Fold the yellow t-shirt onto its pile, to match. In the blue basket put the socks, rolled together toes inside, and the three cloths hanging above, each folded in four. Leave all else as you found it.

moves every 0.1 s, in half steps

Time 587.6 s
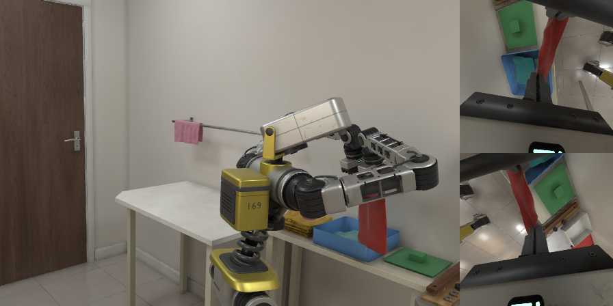C509 R641588605531594513587466536002e636551525 L631589630531594513413534463003e569534677

B536502573
B534502569
B532502565
R500500498 B530502560
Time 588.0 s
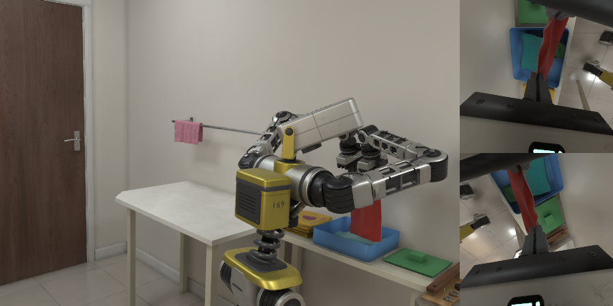C509 R645588633528594520578466553002e657551554 L630589655528594519422534447003e560534689

B527501555
L500500498 B524501549
B521501543
B519501537
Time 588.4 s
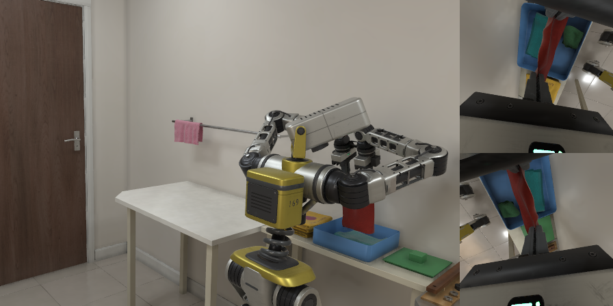C509 R645588652525594523569466563002e669551578 L627589672525594523431534436003e552534696

B516500531
B512500525
B508500518
R500498496 L500498498 B505500510
